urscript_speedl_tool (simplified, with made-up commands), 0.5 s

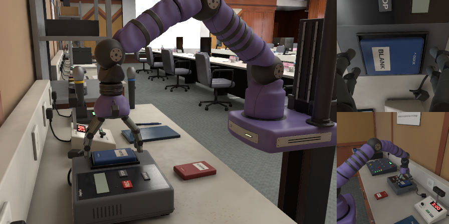R -148 294 778, 0 100 0, -95 -1 -30, 122, tips 18 -69 146, 18 69 147, -18 69 147, -18 -68 147. Camera 399, 0 24 97, 100 0 0

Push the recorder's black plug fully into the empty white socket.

speedl(in_tool([-0.008, 0.001, -0.041, 0.00, 0.00, 0.00]), a=5)
rq_move(9)
set_thumb([0.000, 0.000, 0.000])
set_index([0.000, 0.000, 0.000])
set_middle([0.000, 0.000, 0.000])
set_ring([0.000, 0.000, 0.000])
